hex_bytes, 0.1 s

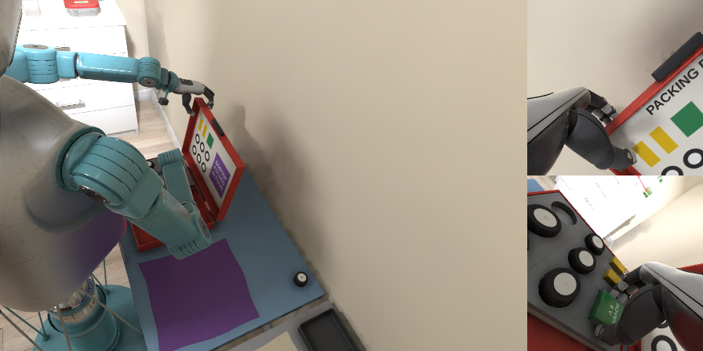R -170 936 837, 20 98 9, -32 -2 95, 46, tips 14 16 124, 21 75 125, 4 79 125. L -105 721 970, 27 95 15, -84 31 -44, 50, tips 15 -14 125, 21 -79 125, 4 -80 125. Base. Camera 986, 12 72 68, 99 -16 0

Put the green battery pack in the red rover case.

8008008008008008007928008008008008008008008008008008008008008008007C8800800800800800800800800800800800800
